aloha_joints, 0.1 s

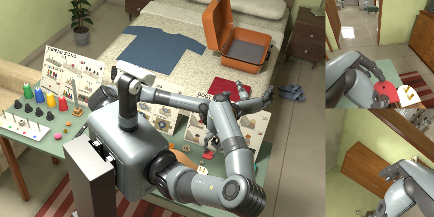R joints 7 125 31 139 -135 58 10, 506 -152 711, 80 60 4, 60 -80 -2, 96, tips 17 -13 122, 29 106 123, 6 107 125, -18 107 121. L joints 48 36 -55 91 96 -62 2, 492 -41 240, -58 -23 -78, -50 86 12, 16, tips 15 -23 124, 25 -67 125, 6 -45 63, -14 -43 57. Torso joints 830. Base. Camera -402 -667 1498, 49 54 -69, 78 -63 6
[0.838, 0.632, -0.957, 1.593, 1.679, -1.077, 0.032, 0.17, 0.015, -0.023, 0.124, 0.025, -0.067, 0.125, 0.006, -0.045, 0.063, -0.014, -0.043, 0.057, 0.117, 2.183, 0.547, 2.431, -2.351, 1.006, 0.171, 1.00, 0.017, -0.013, 0.122, 0.029, 0.106, 0.123, 0.006, 0.107, 0.125, -0.018, 0.107, 0.121, 0.830, 0.000, 0.000, 0.000]

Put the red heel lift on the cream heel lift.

[0.836, 0.632, -0.957, 1.596, 1.678, -1.074, 0.031, 0.01, 0.017, -0.030, 0.122, 0.025, -0.062, 0.124, 0.006, -0.045, 0.064, -0.013, -0.043, 0.057, 0.119, 2.181, 0.545, 2.431, -2.351, 1.007, 0.169, 1.00, 0.017, -0.013, 0.122, 0.029, 0.106, 0.124, 0.006, 0.107, 0.125, -0.018, 0.107, 0.121, 0.830, 0.000, 0.000, 0.000]
